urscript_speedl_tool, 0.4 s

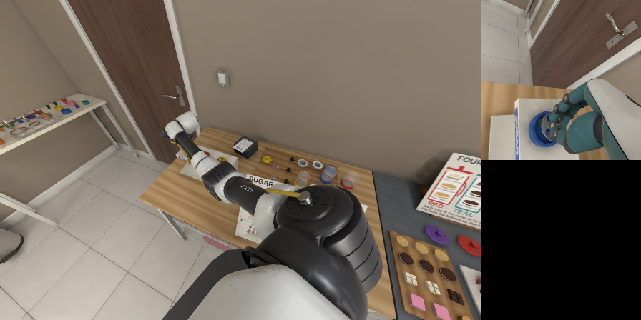R -281 568 635, 0 100 0, -55 0 84, 4, tips 15 37 124, 25 56 126, 6 57 124, -10 43 56, -22 42 51. Base. Head -49 47. Camera 757, 0 73 68, 100 0 0

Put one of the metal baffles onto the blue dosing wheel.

speedl(in_tool([0.000, -0.001, 0.030, 0.00, 0.00, 0.00]), a=5)
rq_move(255)
set_thumb([-0.003, -0.018, 0.007])
set_index([0.003, 0.013, 0.005])
set_middle([0.000, 0.006, 0.004])
set_ring([0.000, 0.000, 0.000])
set_little([0.000, 0.000, 0.003])
set_base([0.000, 0.000, 0.000])
set_head([0.00, 0.00])
